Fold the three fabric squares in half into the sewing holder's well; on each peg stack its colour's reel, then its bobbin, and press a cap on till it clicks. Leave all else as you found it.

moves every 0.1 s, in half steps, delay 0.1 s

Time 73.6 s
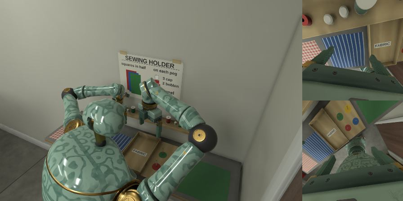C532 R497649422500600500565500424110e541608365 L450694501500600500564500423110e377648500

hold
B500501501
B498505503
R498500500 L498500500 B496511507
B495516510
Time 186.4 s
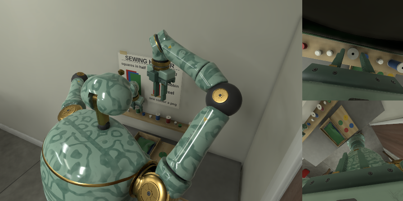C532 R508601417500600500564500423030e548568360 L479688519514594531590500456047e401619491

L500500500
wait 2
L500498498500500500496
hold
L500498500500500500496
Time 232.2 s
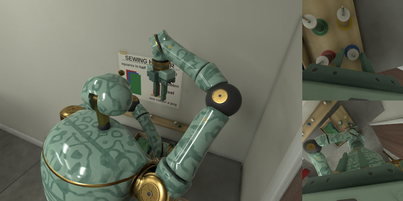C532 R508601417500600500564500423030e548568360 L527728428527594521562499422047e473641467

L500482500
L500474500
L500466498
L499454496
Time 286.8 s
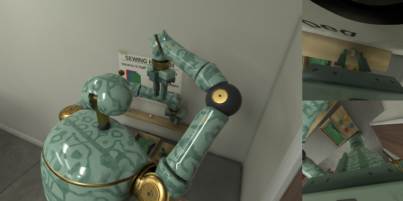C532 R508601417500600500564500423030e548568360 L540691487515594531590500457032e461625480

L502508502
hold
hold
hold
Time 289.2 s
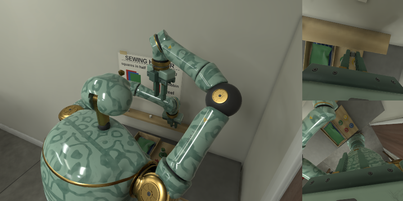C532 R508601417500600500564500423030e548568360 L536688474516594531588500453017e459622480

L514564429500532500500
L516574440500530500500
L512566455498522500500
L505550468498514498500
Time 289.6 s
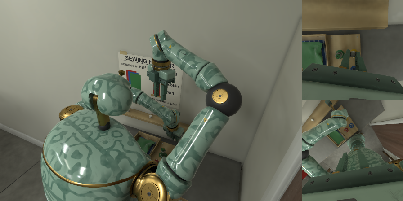C532 R508601417500600500564500423030e548568360 L537699458522594526576501435017e464630477

L502536478500510498500
L498528486500508500500
L498522489
L499516494500502500500
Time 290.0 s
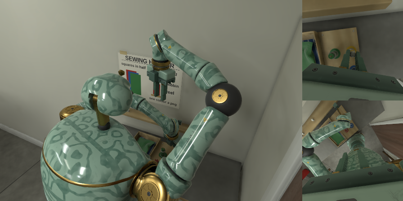C532 R508601417500600500564500423030e548568360 L538710451525594523568500427017e465636475

hold
L500502498
hold
hold
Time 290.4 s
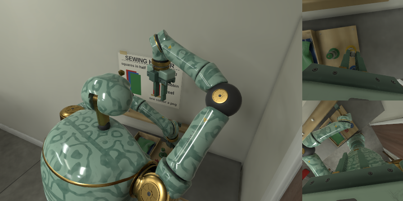C532 R508601417500600500564500423030e548568360 L538712450525594523567500426017e466638475

L498504500
L498510502500500498500
L498512502
L498512500
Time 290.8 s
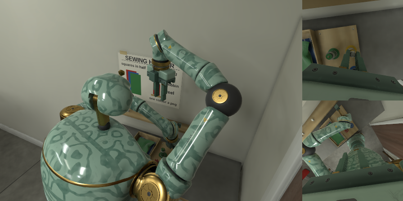C532 R508601417500600500564500423030e548568360 L538713451526594523567500426017e466639475

L498510500
L500506500
L500502500
L500502500
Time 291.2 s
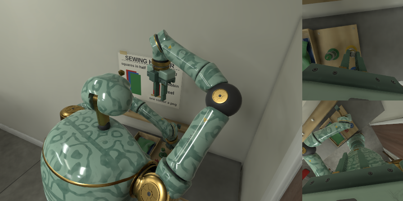C532 R508601417500600500564500423030e548568360 L538715451526594523567500426017e465640475

L500504500
L500504500
L498504498
L498504498
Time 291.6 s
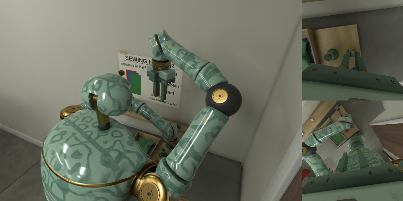C532 R508601417500600500564500423030e548568360 L538716451526594523567500426017e465641475

hold
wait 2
L500500500
L500502500
L498504500
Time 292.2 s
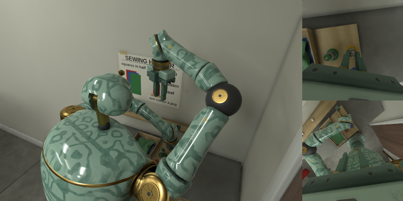C532 R508601417500600500564500423030e548568360 L538717451526594523567500426017e465641474

L498506500
L500506500
L500508500
hold
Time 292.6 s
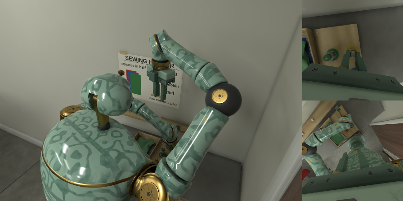C532 R507601416500600500564500423030e548568360 L538717451526594523567500426017e465642474

L498510500
L500510500
hold
hold
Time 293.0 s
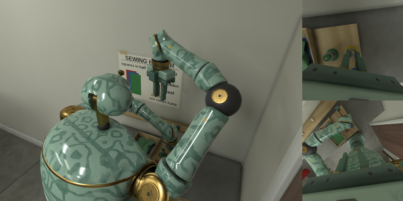C532 R507601416500600500564500423030e548568360 L538718451526594523567500426017e465642474

hold
L500512500
L500514500
L500516500
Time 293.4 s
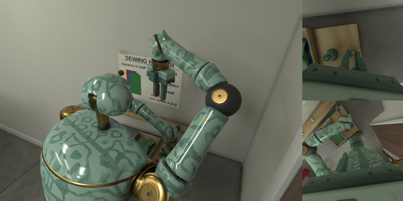C532 R507601416500600500564500423030e548568360 L538718451526594523567500426017e465642474

L500518500
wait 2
L498514500
L498512500
L500508500
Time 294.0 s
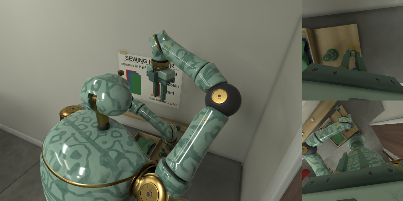C532 R507601416500600500564500423030e548568360 L538718451526593524567500426017e465642474

L500506500
L500502500
L500500500
L500496500
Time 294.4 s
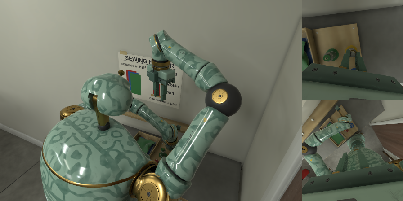C532 R508601416500600500564500423030e548568360 L538718451526594523567500426017e465642474

L500494500
hold
hold
L500494500502500500515
hold
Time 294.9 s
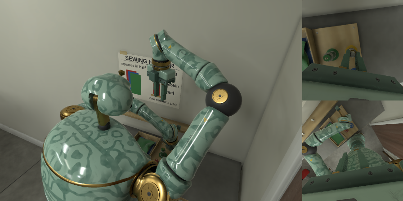C532 R508601417500600500564500423030e548568360 L538718451526594523567500426022e465642474

L498498498500500500500
L498500498
hold
hold
L498492500
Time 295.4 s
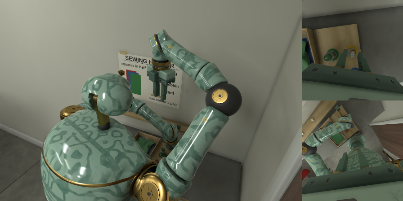C532 R508601417500600500564500423030e548568360 L538717451526594523567500426032e465641474

L498484500
L500474500e501476504
L500466498
L498456498
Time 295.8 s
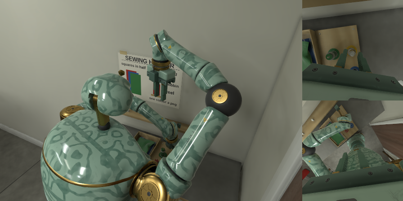C532 R508601417500600500564500423030e548568360 L538713451526594523567500426032e465639475

L494448501
L479442517500494500500
L460442534500488500500
L442446553500484502500
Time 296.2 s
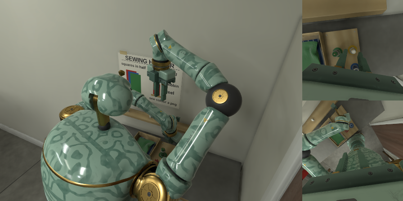C532 R508601417500600500564500423030e548568360 L535702453525594524569500428032e463631478

L432450564498480502500
L432456566498480502500
L434462566500482502500
L434466568502482502500
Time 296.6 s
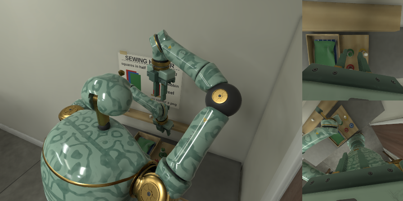C532 R508601417500600500564500423030e548568360 L521691466522594526578499438032e450623486

L431466570500482500500
L433470572500482500500
L439476575500484502500
L449484573500486502500
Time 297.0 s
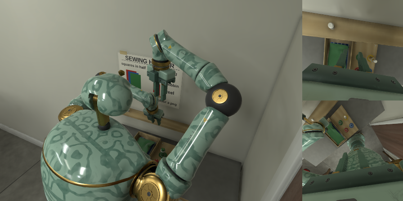C532 R508601417500600500564500423030e548568360 L508685481518594529585499448032e433618491

L459490572502488502500
L473502564502490502500
L484512556
L494516546500496500500
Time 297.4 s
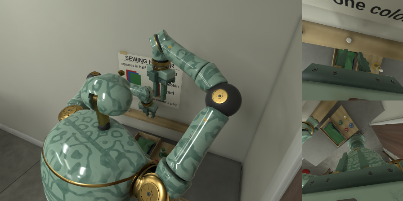C532 R508601417500600500564500423030e548568360 L501684496515594530589500455032e422618492

L500514536
L500512524
L499508518
L500504510
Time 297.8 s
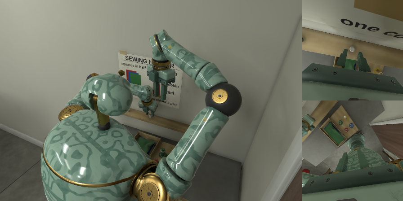C532 R508601417500600500564500423030e548568360 L500687503515594530590500456032e421621493

L500500502500498500500
hold
hold
L500502498
L500506500
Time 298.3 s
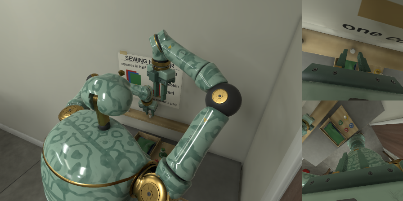C532 R508601417500600500564500423030e548568360 L500687504515594530590500457032e421622493

L502510500
L502514502
L501514504
L501512504
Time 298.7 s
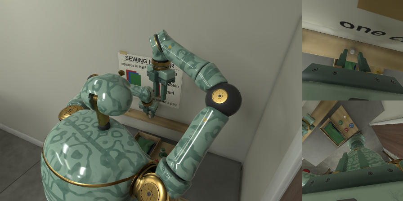C532 R508601417500600500564500423030e548568360 L501689504515594530590500457032e421623493

L502510502
L502508500
L500504500
hold
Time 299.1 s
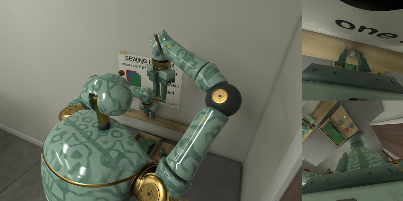C532 R508601417500600500564500423030e548568360 L501692505515594530590500457032e422624493

hold
hold
L500500500500500500492
hold
hold
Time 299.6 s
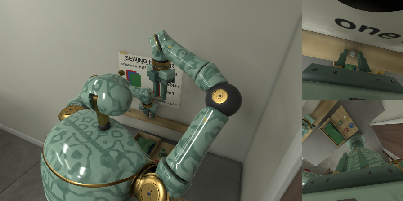C532 R508601417500600500564500423030e548568360 L501692505515594530590500457030e422624493

L500498500502500500492
hold
L498498498500500500492
hold
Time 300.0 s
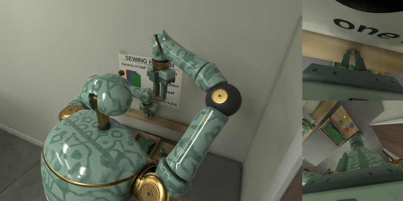C532 R508601417500600500564500423030e548568360 L501692506514594531590500457017e422624493

hold
hold
hold
L500490498
L499482496
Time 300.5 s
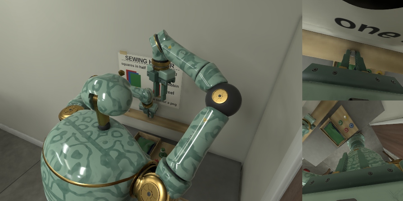C532 R508601417500600500564500423030e548568360 L501692505514594531590500457017e422624493

L497478493
L494480485
L488484465
L483488444500502500500
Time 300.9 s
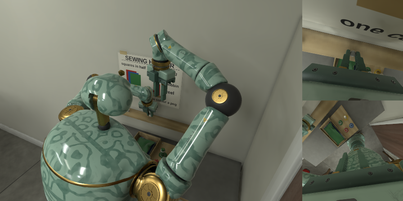C532 R508601417500600500564500423030e548568360 L500688503515594531590500457017e421622493

L494496426500506500500
L511506413500512500500
L529516412500518500500
L545526416498522500500
